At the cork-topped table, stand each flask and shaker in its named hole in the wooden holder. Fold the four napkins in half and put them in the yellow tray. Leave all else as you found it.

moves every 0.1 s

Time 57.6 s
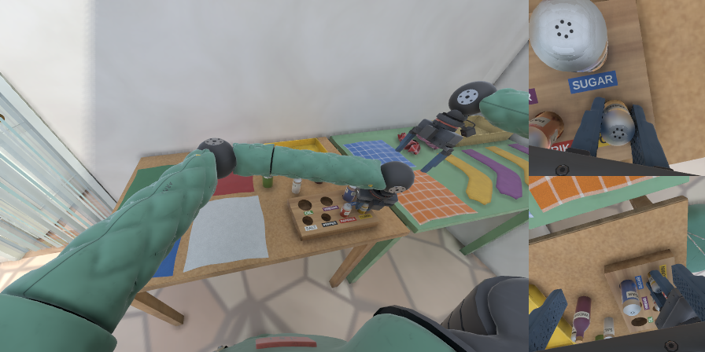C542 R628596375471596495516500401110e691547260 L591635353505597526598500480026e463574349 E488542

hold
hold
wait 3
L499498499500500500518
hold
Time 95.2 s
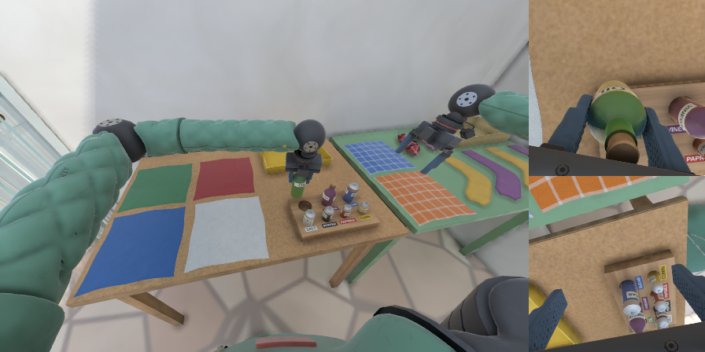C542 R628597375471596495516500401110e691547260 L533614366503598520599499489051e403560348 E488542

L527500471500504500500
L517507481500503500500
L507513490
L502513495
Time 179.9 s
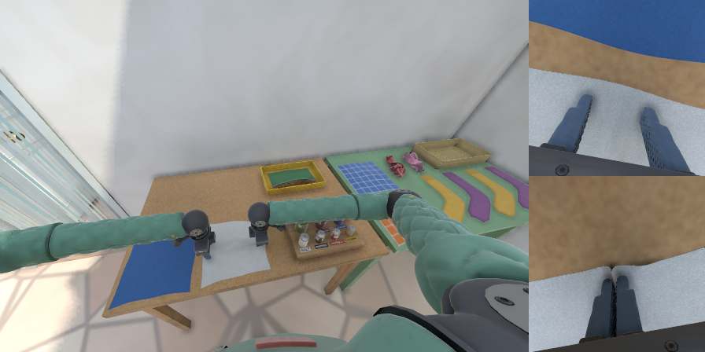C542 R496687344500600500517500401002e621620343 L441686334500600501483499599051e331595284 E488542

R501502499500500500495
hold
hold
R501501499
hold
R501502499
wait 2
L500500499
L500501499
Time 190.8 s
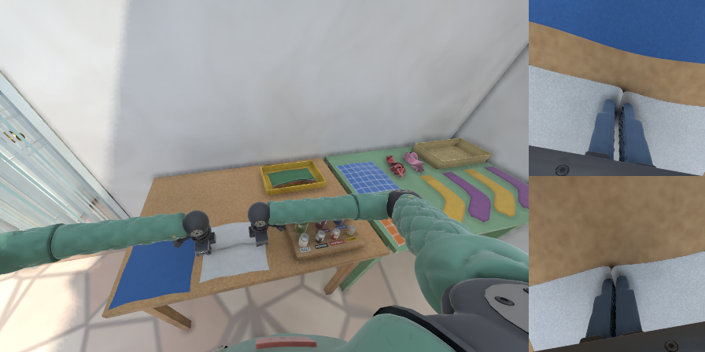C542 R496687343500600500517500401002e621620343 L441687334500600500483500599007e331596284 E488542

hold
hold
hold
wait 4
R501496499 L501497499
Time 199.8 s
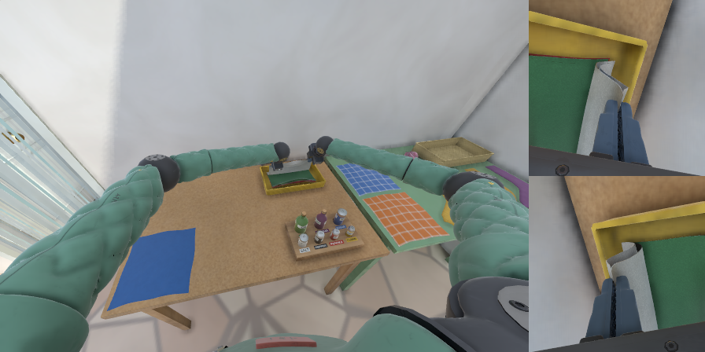C543 R566663461488583554517555418002e649592333 L511664449489583554482444581002e418587345 E488542

R502509487 L501509487502500501500
R502509486502500500500 L501509487502500501500
R502509487502500500500 L502509487502500500500
R502509487502500500500 L502508488502500500500
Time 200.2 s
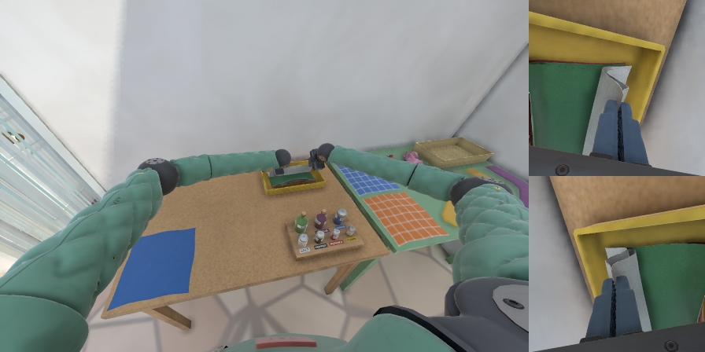C543 R567668456488582556517558420002e652594330 L512668444488582557482442580002e417590344 E488542

R501509487502500501500 L502509487502500500500
R501509488502500501500 L502510487502500500500
R501510488502500500500 L501510488502500501500
R502510488502500500500 L502510488502500501500
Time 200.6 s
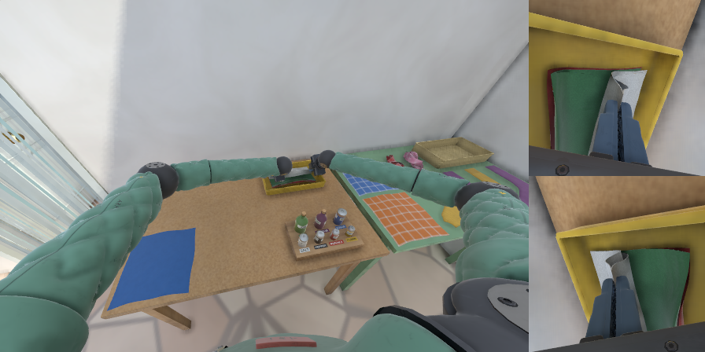C543 R568673451487580559517560422002e655595326 L513673439487580559483440578002e416593343 E488542

R502511487502500500500e500504498 L502510488502500500500
R502510488502500500500 L501510489502500500500
R501509489503500501500 L501510489502500500500
R501510488 L502510488502500501500
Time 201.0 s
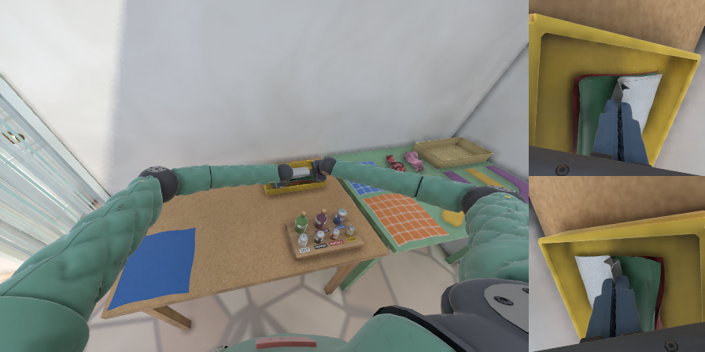C543 R569678447487578561516563424002e657596323 L514678435487578561483437576002e415596342 E488542

R501509489502500500500 L502508489502500501500
R501507491 L501506491
R501504493501500500500 L500504494501500500500
R500502495 L500502496
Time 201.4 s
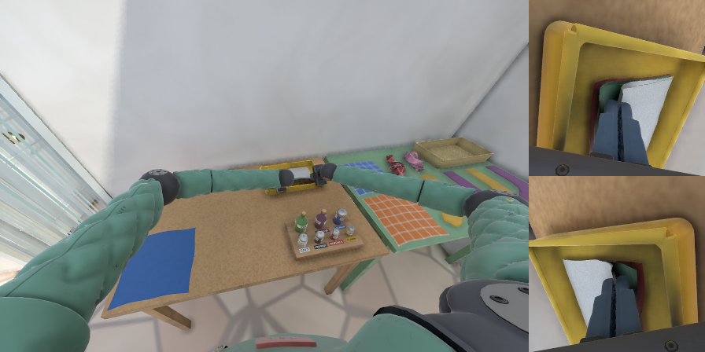C543 R570681444487577562516564425002e658598321 L515681432486577563484436575002e416598342 E488542

L500500497
hold
hold
R500498499501500500512 L499499499500500500512
hold
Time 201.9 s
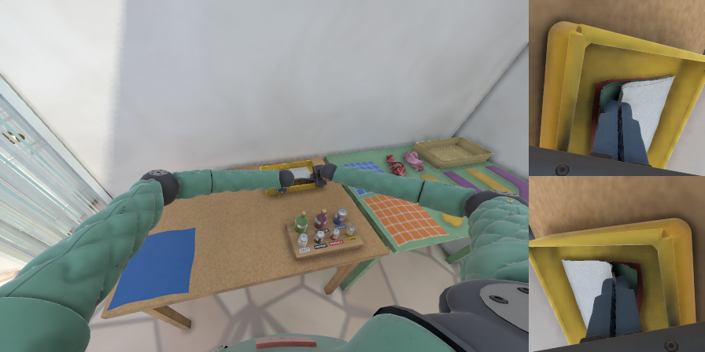C543 R570682444487577563516564425002e658598320 L515682432486577563484436575008e416599342 E488542

R499498498
hold
hold
hold
R500496498 L500496497
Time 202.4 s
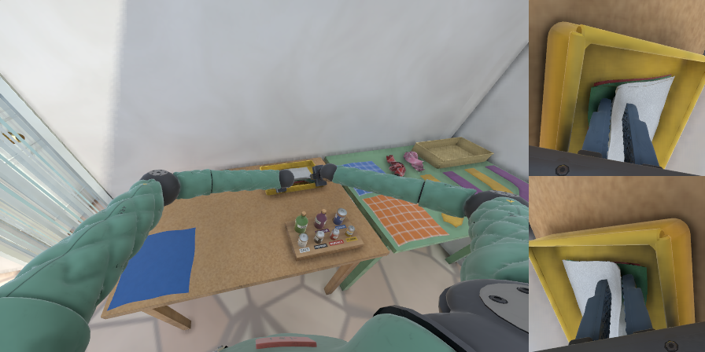C543 R570682443487576563516564425014e658598320 L515682432486577563484436575014e416599342 E488542

R500494496 L500494495
R501491493 L500491493
R501489491 L501488491
R501485488499500500500 L501485488
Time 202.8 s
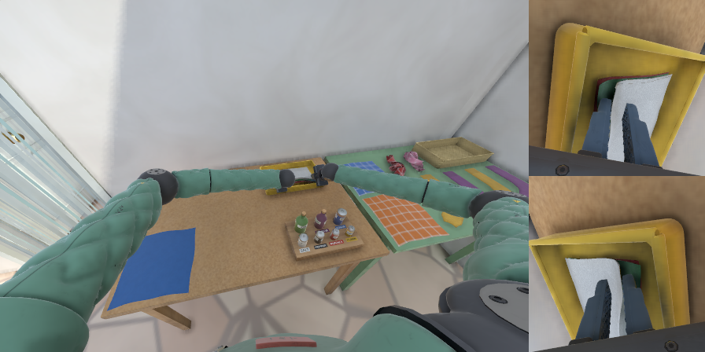C543 R570679441487576563516565425014e660596319 L516679429486577563484436575014e414597342 E488542

R501483486 L501483486
R503482486 L502482486
R502483486 L502482486
R501485488 L502485488
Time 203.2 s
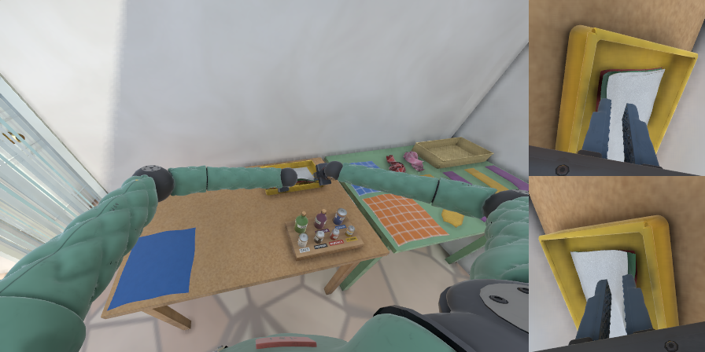C543 R572672436486577562516564425014e664592315 L517672424486577563484436575014e411594342 E488542

R501487490 L501487490
R500491493 L501491493
R501493496 L500493495
R500496497
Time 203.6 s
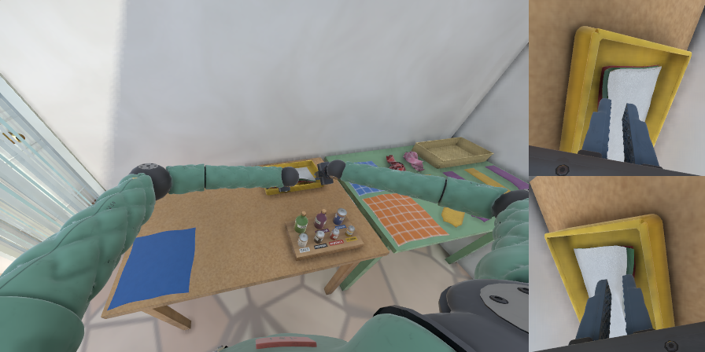C542 R572669433486577562516564425014e666590314 L517669421486577563484436575014e410593343 E488542

hold
hold
hold
Re496499507
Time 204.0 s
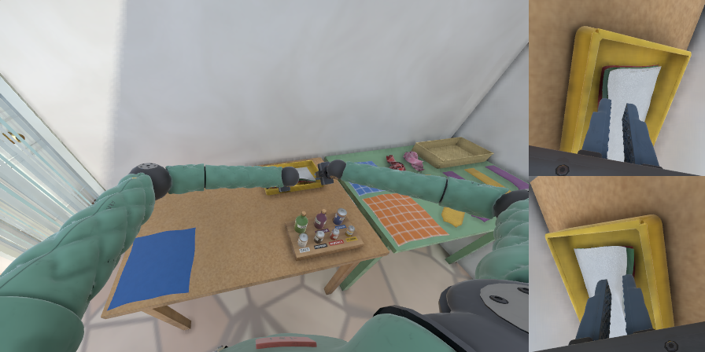C543 R572668433486577562516564425014e667589313 L517668421486577563484436575014e410593343 E488542

Re496493510
R499497499e496490511
Re495491511
Re495491511
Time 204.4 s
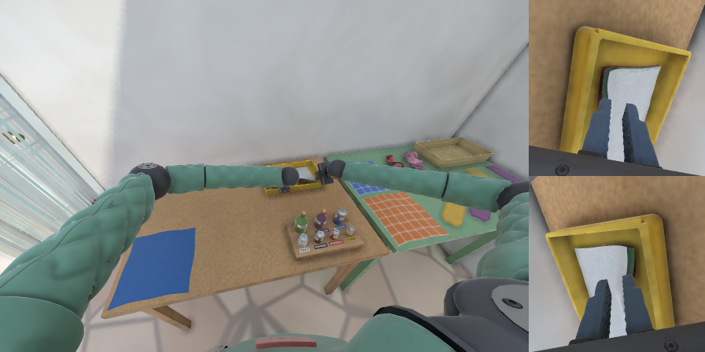C543 R572668433486577562516564425014e667584316 L517668421486577563484436575014e410593343 E488542

Re495489512
Re495488512
Re494489512
Re494489512
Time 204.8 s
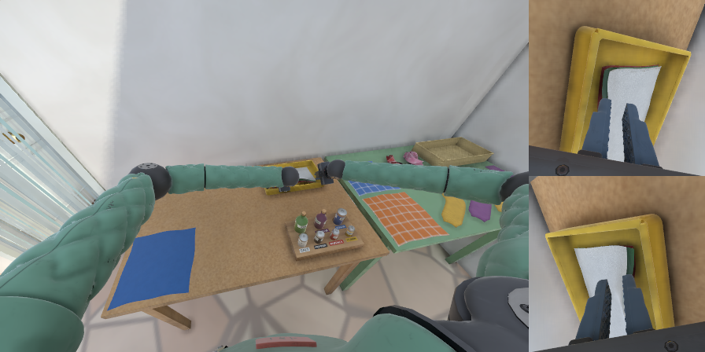C543 R572668433486577562516564425014e666578319 L517668421486577563484436575014e410593343 E488542

Re494489512
Re494491511
Re493491512
Re493490512
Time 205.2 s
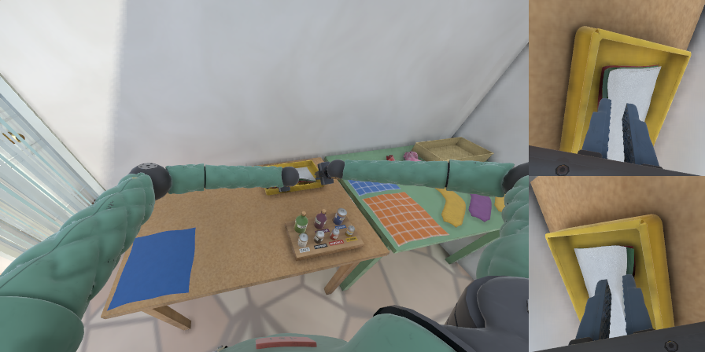C543 R572668433486577562516564425014e666572321 L517668421486577563484436575014e410593343 E488542

Re492489513
Re492488513
Re492488513
Re491488514
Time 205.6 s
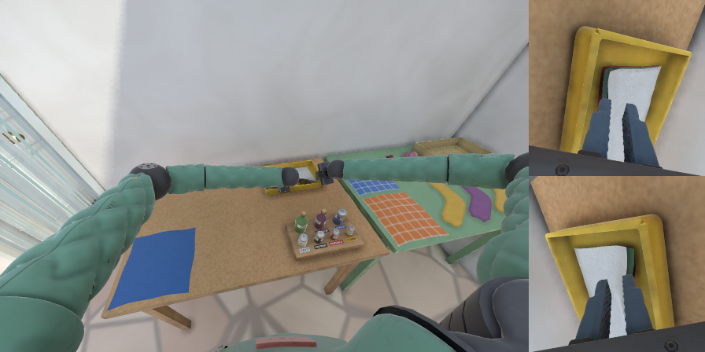C543 R572668433486577562516564425014e664567324 L517668421486577563484436575014e410593343 E488542

hold
hold
hold
hold
R497496496498500499500 L498496496499500499500
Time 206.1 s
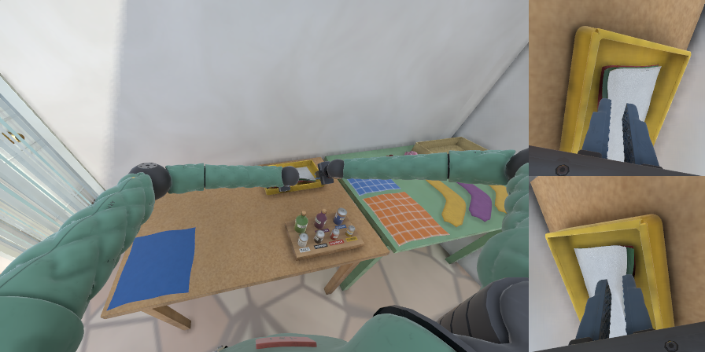C543 R572668433486577562516564425014e664564325 L517668421486577563484436575014e410592343 E488542

R494492494496500499505 L495492494497500499505
R490488491494500498500 L490488491494500499500
R488486487492500498511 L487486488492500498511
R482482483489500497500 L483483483489500497500
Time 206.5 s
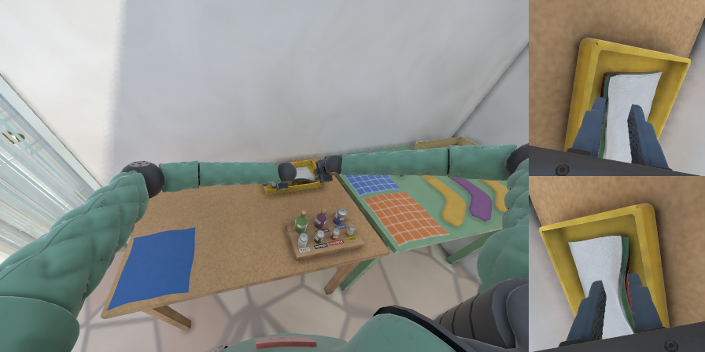C543 R569664429488582555517557419025e663561327 L514664417488582556482443580025e405590342 E488542

R476482480488499497500e485486519 L477482480488500497500
R466484479490499498500e481489523 L467485478490500498500
R459489478493500498505e478497525 L459490478493500499505
R455494477495500498500e475501527 L455495478495500499500
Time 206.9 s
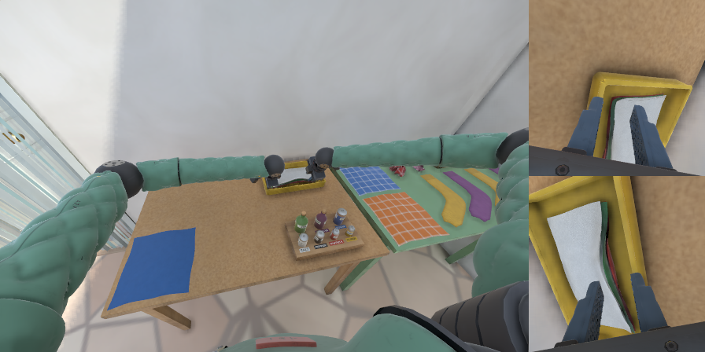C543 R555658421491590543519544412030e657557334 L501658409491589544481455587030e390587338 E488542

R453495477495500499500e473500528 L453495478495500499500
R453496478495500499500e470503529 L452496478495500499500
R453496478495500499504e468504529 L453496478495500499504
R453496478495500499500e466503529 L454496478495500499500
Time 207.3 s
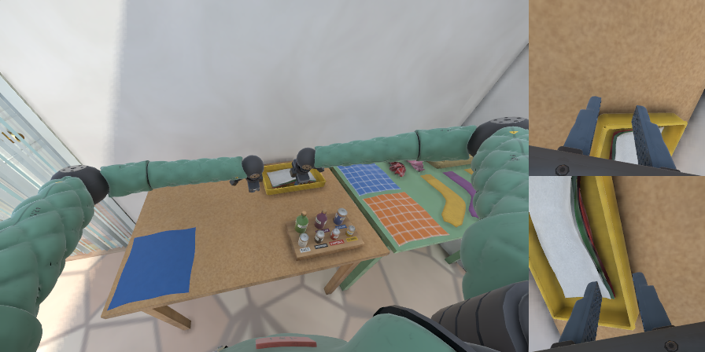C543 R536657411493593536520537409034e647556345 L481657399493592538480462590034e371585329 E488542

R452496477495500499503e465500529 L453496477495500499503
R452496477495500499500e461502529 L452497478495500499500
R453496478496500499500e461505527 L452497478495500499500
R453496478496500499500e460504526 L453496478495500499500
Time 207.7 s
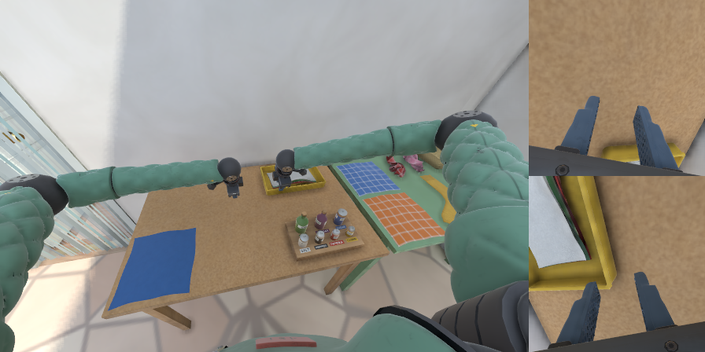C543 R516656402494595530520530407037e633557356 L461656390494595531480469593037e353582316 E488542

R454495478495500499504e458503525 L454496478495500499504
R454495478495500499500e459504523 L454496478495500500500
R454496478495500500500e458505521 L455497478495500500500
R455496477496500499500e457506520 L456496478495500499500
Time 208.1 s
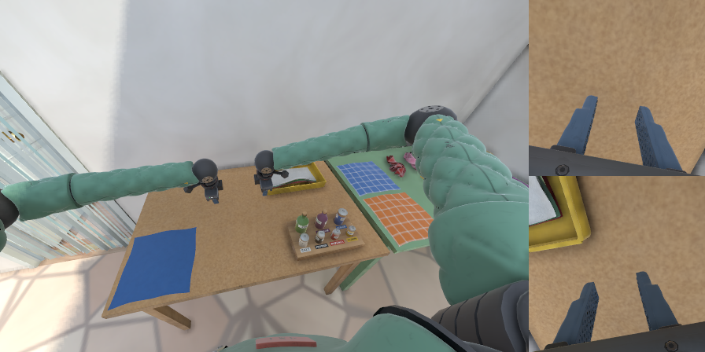C543 R496655393496597523521523405041e616558365 L441656381495597524480476595041e339578302 E488542

R456497476496500499504e454505519 L456497477496500499504
R458500474495500499500 L457499474496500499500
R459498473496500500500 L459498473496500499500e476491466
R461501470497500500500 L461501469496500500500
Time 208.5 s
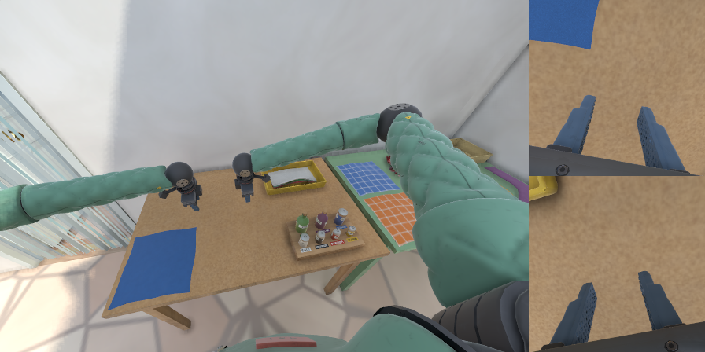C542 R478654382497599516521517404045e599559372 L423655370497598518479482596045e326574285 E488542

R461501467497500500500 L461501467496500500500
R463502465496500499500e457512509 L463503465496500499500
R464503464496500499503e455509508 L463504465496500500503
R464504463497500500500 L464504463497500500500
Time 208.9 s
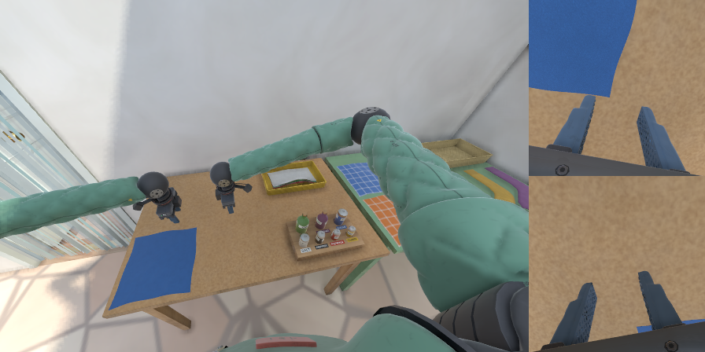C542 R461656367498599511521511403046e581563376 L406657356498599513479487597045e317572266 E488542

R465505463497500500503 L465504463497500499504
R465504463497500500500 L465503463496500499500
R465503464497500500500 L465504464496500500500e489492461
R465504463497500500500 L464504464497500500500e490490459
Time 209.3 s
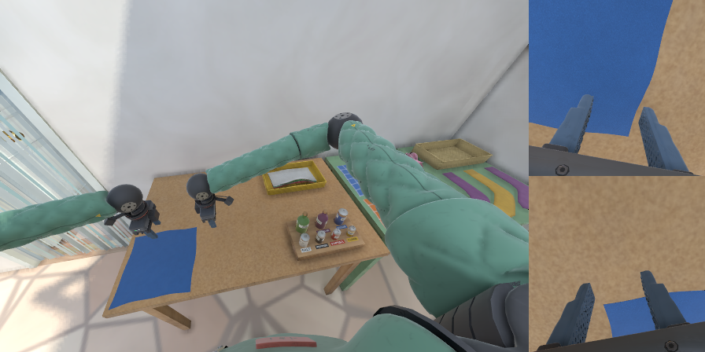C542 R447658354499600507521508402049e563568378 L393659342499600508479492597049e310568245 E488542

R466504464497500499500 L465503465497500500500
R465503464497500499500e454513496 L465504464497500500503
R465504464497500500503e454513494 L465504464497500499500
R469506467497500500500e459514493 L469506467497500499500
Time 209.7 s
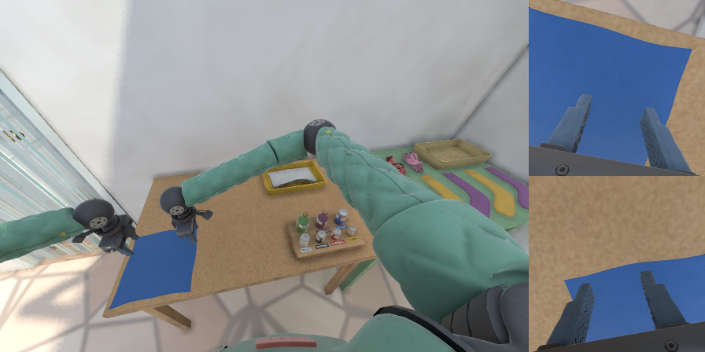C542 R430661337500600502521502402052e545573376 L375661325500600504479496598052e307564225 E488542

R474508472497500500500 L474509472497500500500
R485513484 L485514484
R495518493 L495517494
R500516499 L501515499
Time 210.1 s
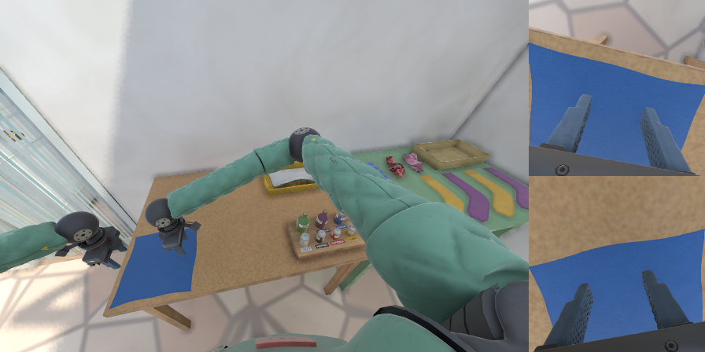C542 R423667329501600500521500402052e536579375 L368668318501600501479499598052e308563218 E488542

R501511499 L501511500
R502506499 L501505499
R501501498 L501500498
hold
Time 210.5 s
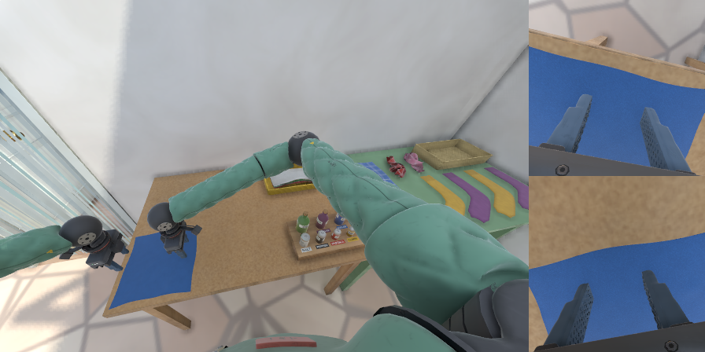C542 R422670329501600500521500402052e535582373 L367671317501600501479499598052e307564218 E488542

R501498499
hold
L501499500
R502499500 L502499500
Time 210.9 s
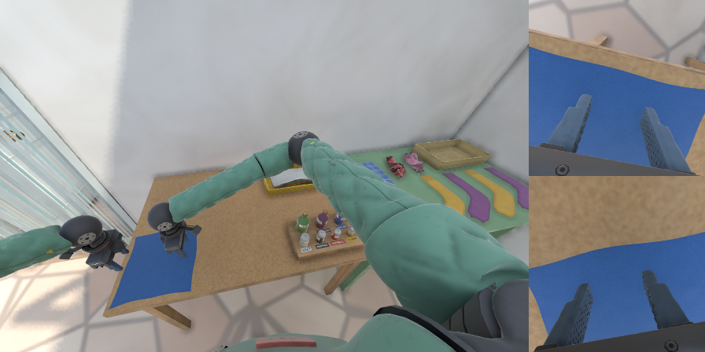C542 R422670329501600500521500402052e535582374 L367671317501600501479499598052e307564218 E488542

R503499501 L503499501
R503499500
hold
hold
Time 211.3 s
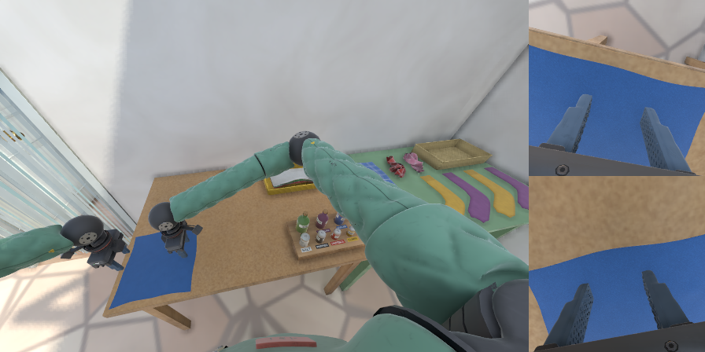C542 R423670329501600500521500402052e536582374 L368671318501600501479499598052e307564219 E488542

R501501499 L501501499
R501505500 L501504500
R501509500 L501508500
R501513500 L501512499499500500500
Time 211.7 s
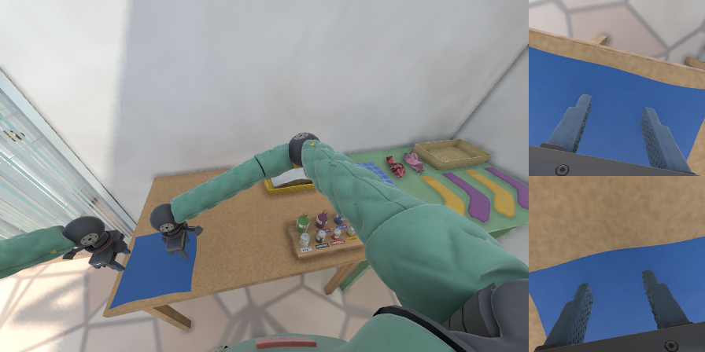C542 R423673329501600500521500402052e536583373 L368674318501600501479499598052e307565220 E488542

R500517499e493510496 L501516499
R500520499 L501519499
R501519499 L501518499500500501500
R501516499 L501514498
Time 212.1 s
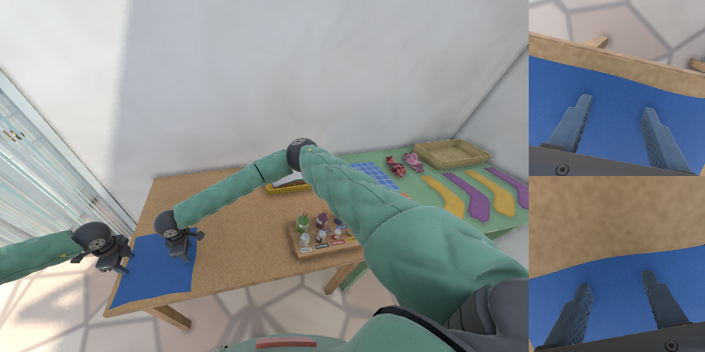C542 R423682329501600500521499402052e535588372 L368682318500600500479500598052e308568223 E488542

R501510499 L501509499
R502506499 L501506499
R501502499
R501500499
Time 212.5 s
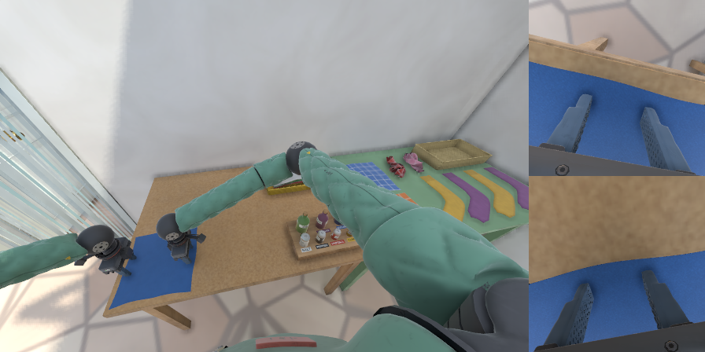C542 R423685329501600500521500402052e535590371 L368685317500600500479500598052e308569224 E488542

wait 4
R501498499 L501498499
hold
hold
L501498499
hold
R501499499500501501500
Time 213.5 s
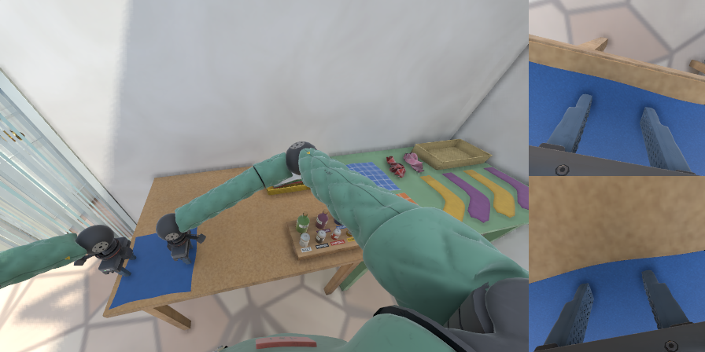C542 R423685329501600500521500402052e535590371 L368685317500600500479500598052e308569224 E488542

R501500499
R501502500
R501502500
R501502500
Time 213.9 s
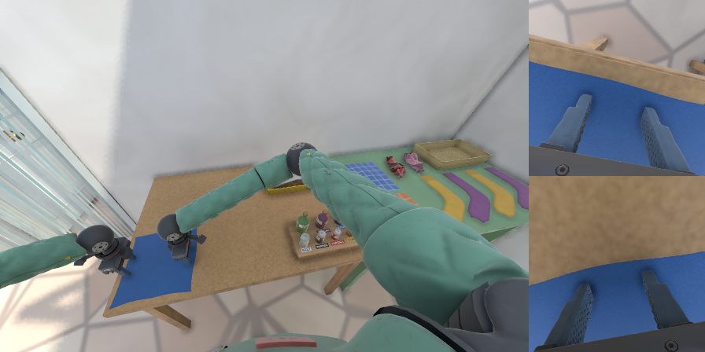C542 R423686329500600500520500402052e535591371 L368685317500600500479500598052e308569224 E488542

R501502500
R501502499
R501502499
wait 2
R501502499500500500490
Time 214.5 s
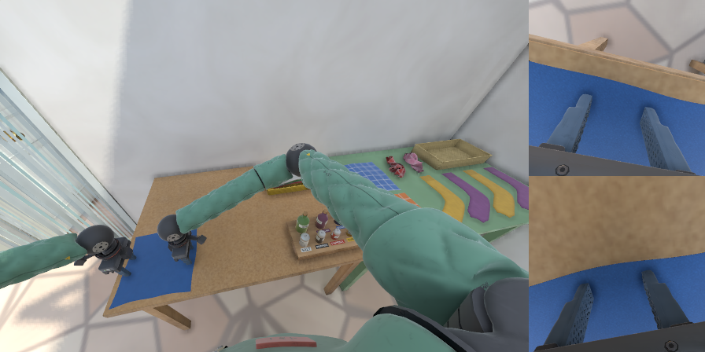C542 R422687329500600500520500402052e535591371 L367685318500600500479500598052e308569224 E488542

R501502499500500501490
R501502499500500501490
L501498499
R501501500500500500494
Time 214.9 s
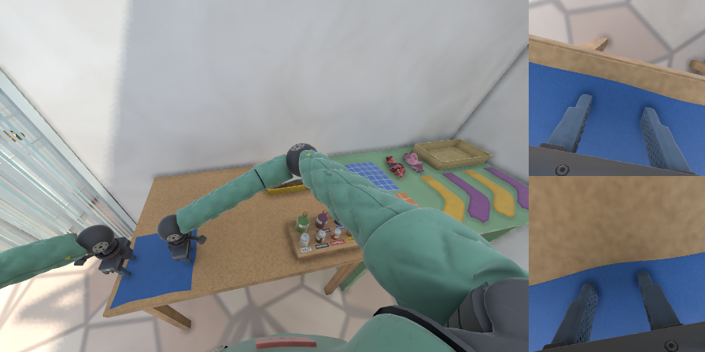C542 R422687329499600500520500402043e535591371 L367685318500600500479500598052e308569224 E488542

hold
hold
R502502499
R502501499500500500494
hold
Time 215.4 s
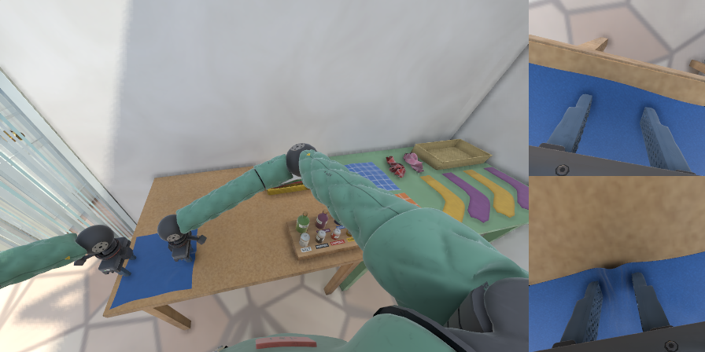C542 R422687329500600500520500402032e535591371 L368685318500600500479500598052e308569224 E488542

R501502500
hold
R501502499500500500493
R501501499
hold
